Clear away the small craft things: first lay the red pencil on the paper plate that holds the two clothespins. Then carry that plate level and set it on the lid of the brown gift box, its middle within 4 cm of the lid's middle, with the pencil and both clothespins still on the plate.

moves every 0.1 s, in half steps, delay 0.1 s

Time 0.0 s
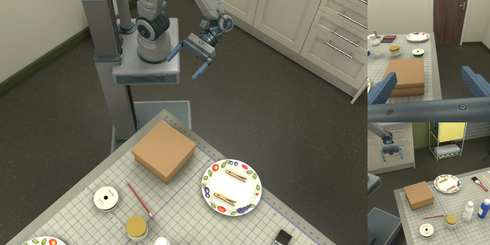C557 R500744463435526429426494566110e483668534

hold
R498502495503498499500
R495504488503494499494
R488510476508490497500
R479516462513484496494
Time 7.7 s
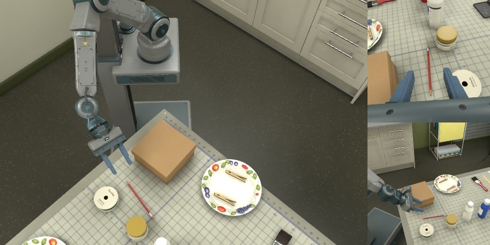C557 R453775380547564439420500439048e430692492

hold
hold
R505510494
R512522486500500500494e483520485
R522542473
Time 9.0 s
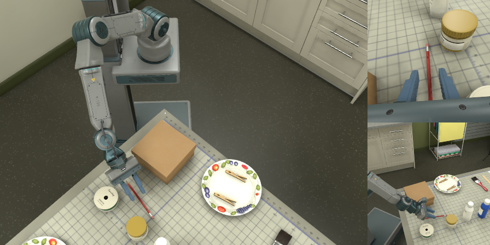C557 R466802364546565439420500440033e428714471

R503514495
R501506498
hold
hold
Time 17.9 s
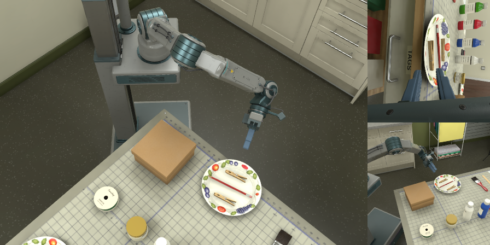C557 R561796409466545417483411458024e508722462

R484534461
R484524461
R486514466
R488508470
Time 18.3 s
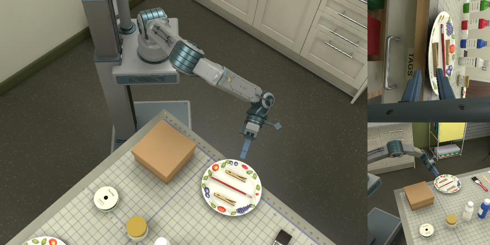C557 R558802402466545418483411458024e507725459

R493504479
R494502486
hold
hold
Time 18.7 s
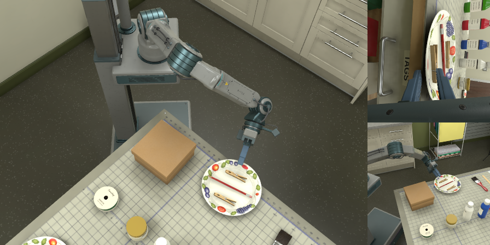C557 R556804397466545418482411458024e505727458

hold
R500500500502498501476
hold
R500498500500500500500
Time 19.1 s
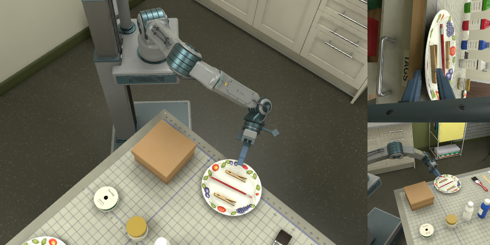C557 R555804397467546418483411457024e505726458

hold
hold
hold
hold
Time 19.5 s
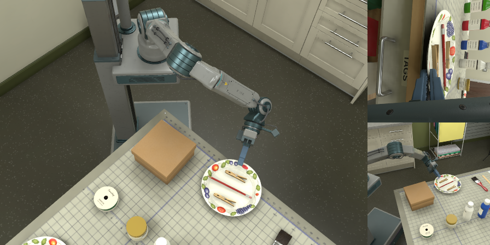C557 R556803397466545417483411458004e505726458

R500502500
hold
hold
hold
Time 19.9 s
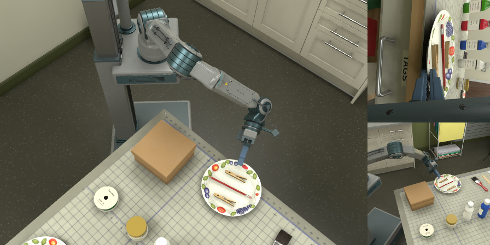C557 R556803397466545417483410459003e505727458

R500500500500500500500
R500494500496500500500
R497484501492500503500e500500500
R496472503491502504500e495500497
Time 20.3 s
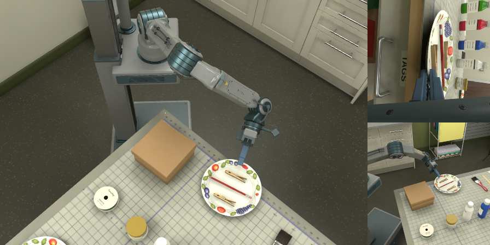C557 R556803397466542416484409461003e505727459

R491456504489502504500e486494497
R486440506487502504500e485478504
R479424510491504504500
R473416513495506502500
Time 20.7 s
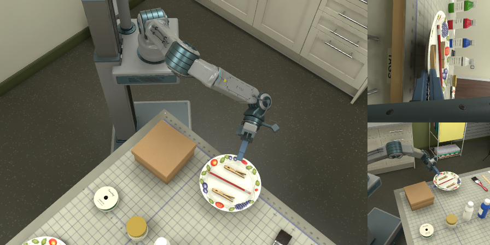C557 R553793398464535414486406468003e503725458

R461422519497508501500
R451434522497510501500
R438452529500512500500
R428468536500514500500
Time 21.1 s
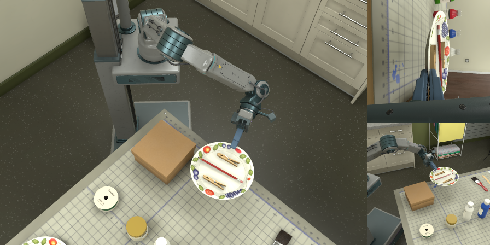C557 R544777403458533416485406470003e495711464

R412484541500516500500e461456520
R406494544500518500500e462458521
R402500547500520500500
R402502547502520501500
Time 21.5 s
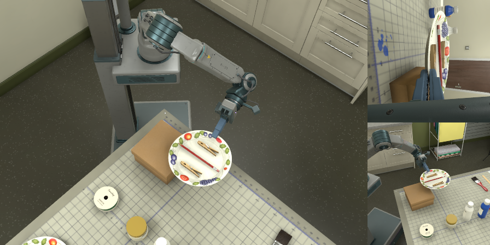C557 R525775412448533421481406473003e486702468

R406504544502518501500
R412506541500518500500
R426506536500516500500
R441506528500512500500
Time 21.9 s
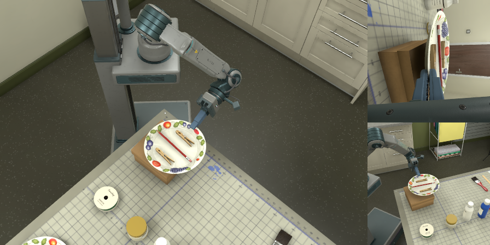C557 R508776421439533428478406474003e478697471

R459504520500508500500
R474504512
R488502505
R497500501499502502500
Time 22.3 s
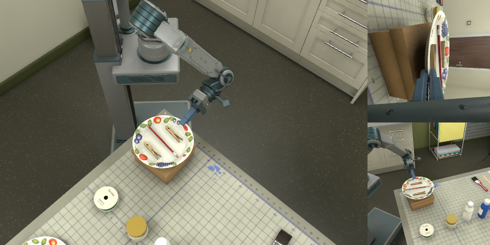C557 R501776424437534430478406475003e476696472

R500500500
hold
hold
R500504500503500499500
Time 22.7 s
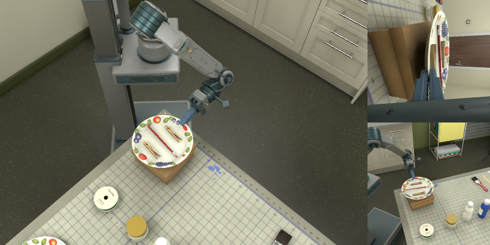C557 R501776424436533431478406476003e476696472

R502510501504500497500
R501516498504498496500
R501520498504498496500
R501520498504500496500
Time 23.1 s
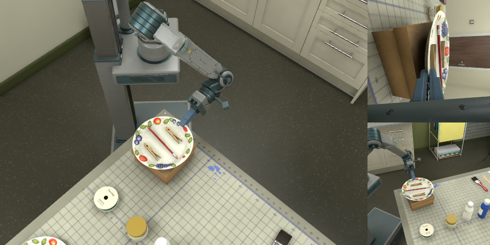C557 R501779424437537431476407473003e475697471

R503518499504500496500
R502514501
hold
R500504500
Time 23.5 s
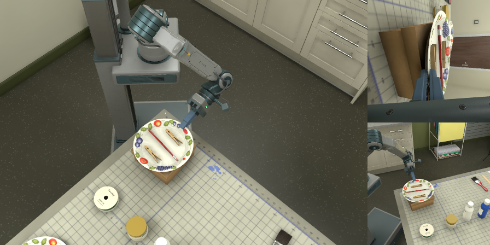C557 R502782424438538432474408471003e475698469

hold
R500502500
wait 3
R500500500501500498510
R500500500501500498508
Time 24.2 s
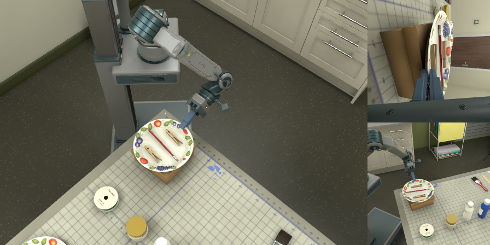C557 R502782424438539432474408471003e475699469

hold
R500500500
R502500501500500500510
R503500504
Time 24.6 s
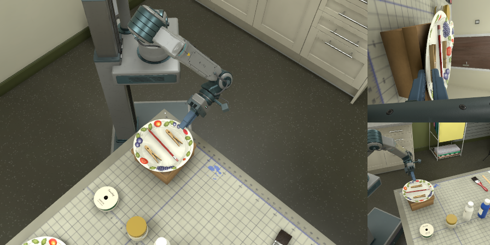C557 R502782424438539432474408471011e475698469

R505500507
R510500512
R517498520500500500510
R526492529
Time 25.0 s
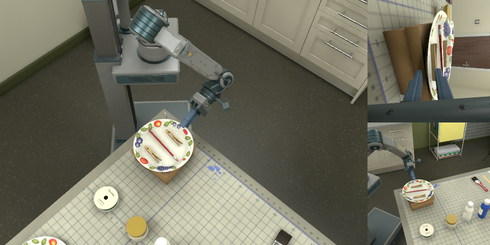C557 R504782426438539432474408471031e477699469

R531480536500500500521
R533466537
R529452535500500500528e520466537
R525440531e520450557
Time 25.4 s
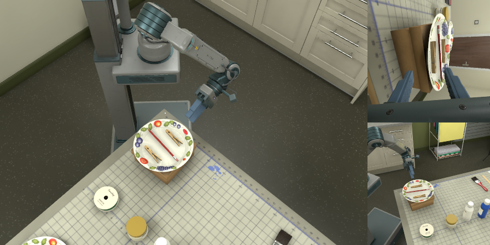C557 R510776433438539432474408471079e481695473

R522438527500500500523e513450558
R518442522
R514456516500500500507
R510470512
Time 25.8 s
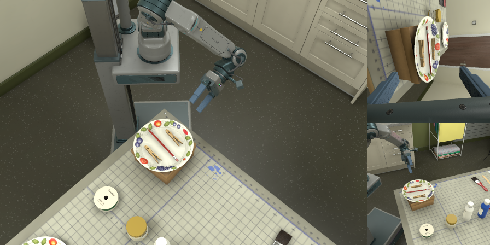C557 R514764438438539432474408471110e482686483

R506482505
R504492502
R500498500
hold
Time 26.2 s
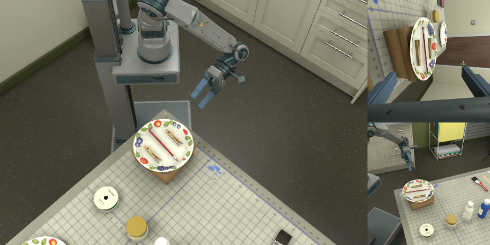C557 R515762439438539432474408471110e482685484

hold
hold
hold
hold
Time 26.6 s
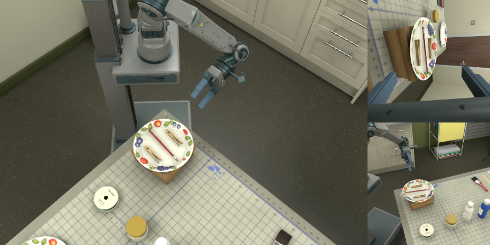C557 R515762439438539432474408471110e482685484

hold
hold
hold
hold
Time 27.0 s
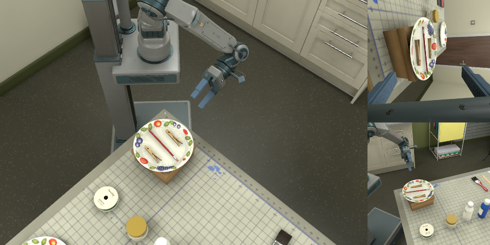C557 R515762439438539432474408471110e482685484

done
